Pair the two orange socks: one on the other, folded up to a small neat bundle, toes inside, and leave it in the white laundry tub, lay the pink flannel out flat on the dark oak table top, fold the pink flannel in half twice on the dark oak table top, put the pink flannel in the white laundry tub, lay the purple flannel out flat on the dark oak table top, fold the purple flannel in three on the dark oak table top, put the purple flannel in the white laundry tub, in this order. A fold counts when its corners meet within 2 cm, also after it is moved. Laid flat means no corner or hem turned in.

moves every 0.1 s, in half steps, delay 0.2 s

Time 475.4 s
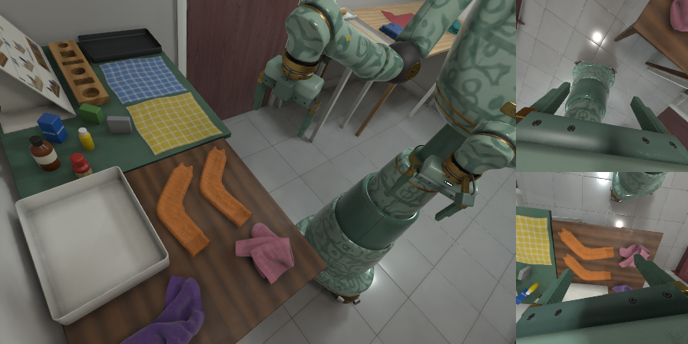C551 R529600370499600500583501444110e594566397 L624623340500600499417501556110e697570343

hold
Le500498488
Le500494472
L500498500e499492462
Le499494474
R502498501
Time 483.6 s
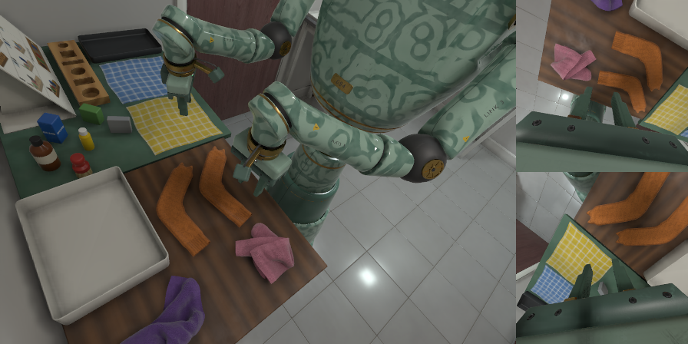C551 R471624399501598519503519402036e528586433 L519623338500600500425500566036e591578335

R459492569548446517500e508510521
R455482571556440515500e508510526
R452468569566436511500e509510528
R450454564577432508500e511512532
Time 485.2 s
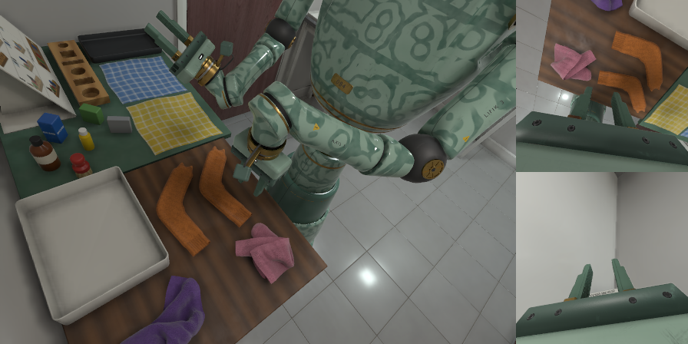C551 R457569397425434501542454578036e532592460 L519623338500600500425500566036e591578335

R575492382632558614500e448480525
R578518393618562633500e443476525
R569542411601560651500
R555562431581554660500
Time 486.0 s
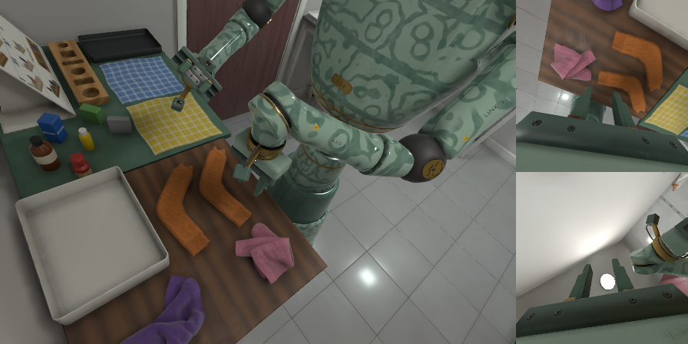C551 R484577357516459410554580473036e510582468 L519623338500600500425500566036e591578335

R594556502502456622500e453468486
R586564519499446611500e456466483
R566572534498442601500e457464482
R542578546499440595500e459464483
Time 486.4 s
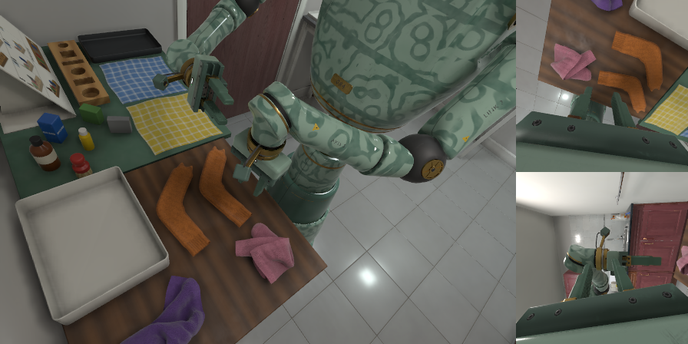C551 R502590355556500417466591478036e500575465 L519623338500600500425500566036e591578335

R518580555501438589500e463464485
R496576561502440583500e464464486
R477568563504442575500e468464488
R459560564507442570500e469464489
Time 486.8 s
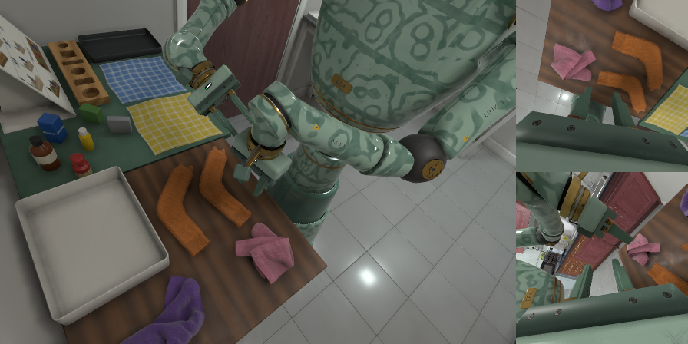C551 R509607364570546445428552453036e493568463 L519623338500600500425500566036e591578335

R447550562508444565500e473466491
R439540559506446560500e475468495
R435530554507448555500e478468498
R435520550506452552500e478468501
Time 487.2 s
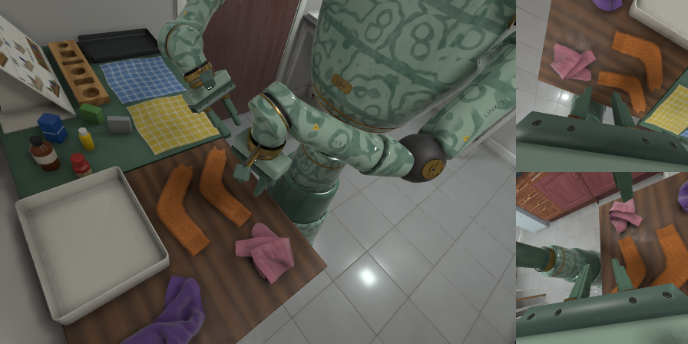C551 R500619377553581473436517426036e487561461 L519623338500600500425500566036e591578335

R437512544506454548500e482470503
R442506538506458541500e484474504
R448500532507462535500e486476503
R454498526506468529500e489480503
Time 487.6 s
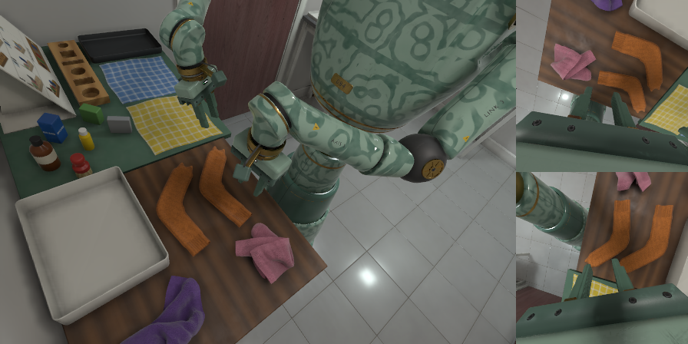C551 R486624386524597491462501407036e483555462 L519623338500600500425500566036e591578335

R462496521505474524500e491484504
R471496518506480517500e493488503
R481496512504486512500
R490496506502492508500
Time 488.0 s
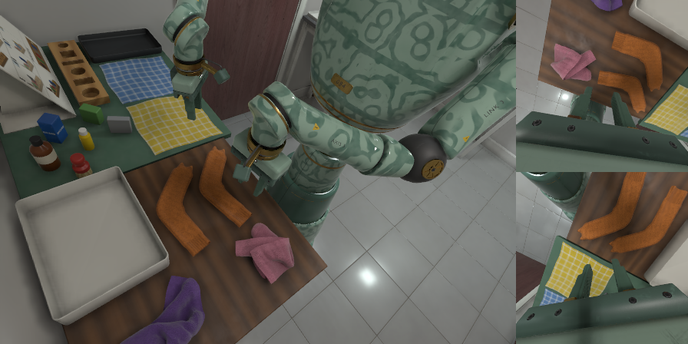C551 R477623392505600498484499401036e481551463 L519623338500600500425500566036e591578335

R496498502501496503500
hold
R502500501500500500500
hold
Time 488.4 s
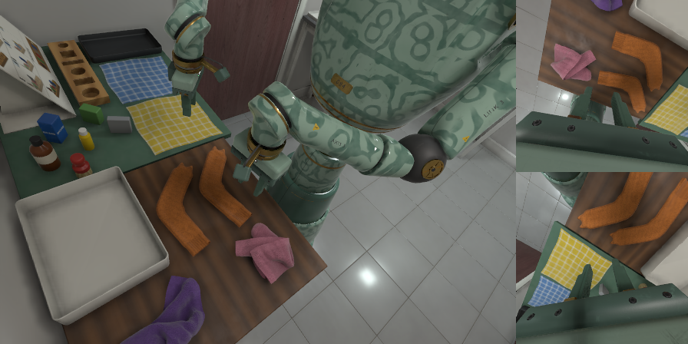C551 R474623393500600500489500401036e481550463 L519623338500600500425500566036e591578335

hold
R501498498
hold
Re497506501 Le498510499
Re495510504 L502498501e499516497
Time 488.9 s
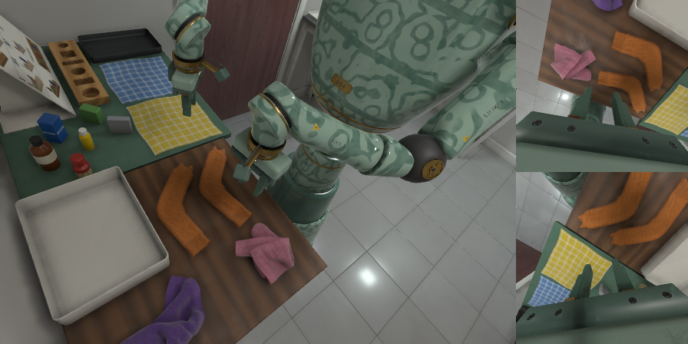C551 R474623393500600500489500401036e481550463 L519623338500600500425500566036e591578335

Re495510504 Le497518498
Re493510503 L500496500e497518498
Re492512505 Le495522497
Re492514505 Le493526496
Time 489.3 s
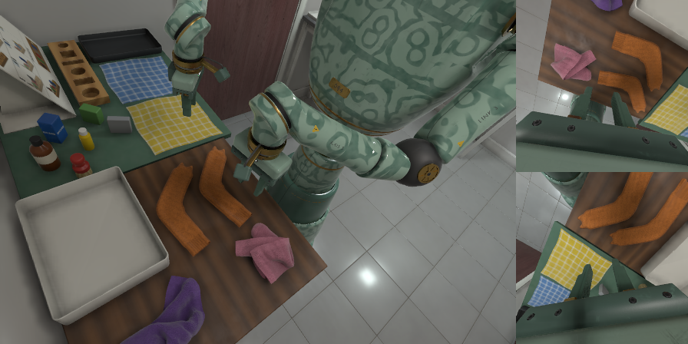C551 R475623393500600500489500401036e480553464 L519623338500600500425500566036e590582334

R500498500e491516504 Le491528495
Re491518504 Le491528492
R500498500e491520504 Le489528487
Re489520503 Le488528481
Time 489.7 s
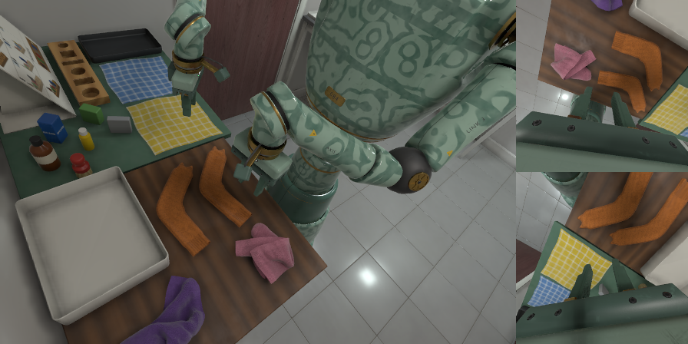C551 R475623393500600500489500401036e479555465 L519623338500600500425500566036e589586333

R500498500e489522503 Le488526474
Re489524503 L500498500e487518464
R500498500e490524501 Le488512458
Re488522500 L502498501e486508457
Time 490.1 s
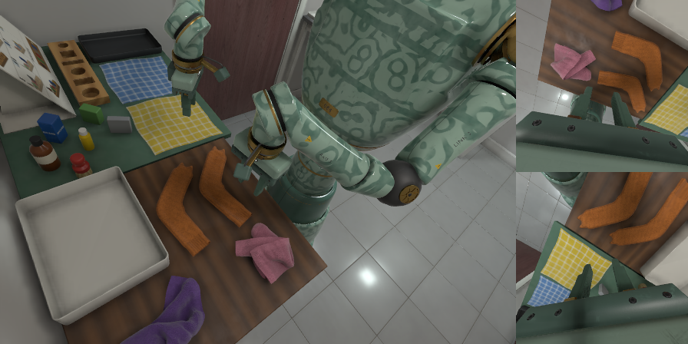C551 R474622393500600500489500401036e476561466 L518622338500600500425500566036e586593327

Re488522500 Le485506454
R500500500e488522500 Le485502454
Re489522498 Le485500459
Re489522498 Le485500463
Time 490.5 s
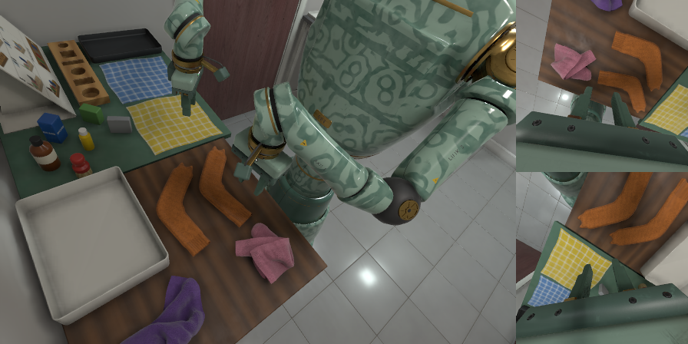C551 R475622393500600500489500401036e473566466 L519622338500600500425500566036e583595318

R501500498e489522498 L501498503e484500465
Re488522497 Le485500466
Re489522498 Le484502467
Re489522498 Le485502470
